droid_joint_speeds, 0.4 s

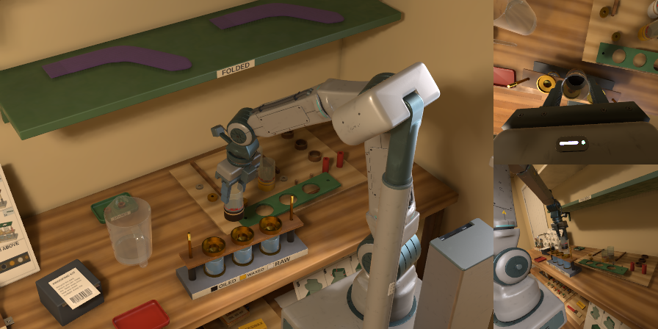R joints -17 2 12 120 -5 46 16, 428 190 210, 20 5 -98, 27 -96 0, 49. Torso joints 517. Base. Camera -764 872 1328, 68 -41 -60, -53 -85 -1

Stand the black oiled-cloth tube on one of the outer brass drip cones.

[-0.30, 0.19, 0.19, -0.17, -0.22, 0.04, 0.60, 0.59, 0.000, 0.000, 0.000, 0.000]
